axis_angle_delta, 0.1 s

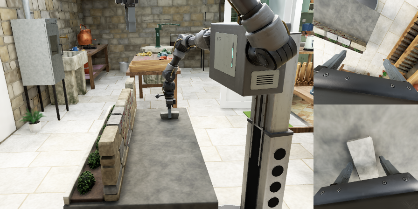R 232 -657 33, -1 0 -100, -18 -98 0, 79. L 544 140 671, 0 0 -100, 0 100 0, 110. Base. Camera 625 1062 702, -16 -93 -32, -98 18 -3

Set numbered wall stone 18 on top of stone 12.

right position: 0.0 0.1 -1.0; rotation: -0.18 -0.98 0.03 0.5; gripper: 4.4
left position: -0.1 0.1 0.0; rotation: -0.31 -0.58 0.75 0.1
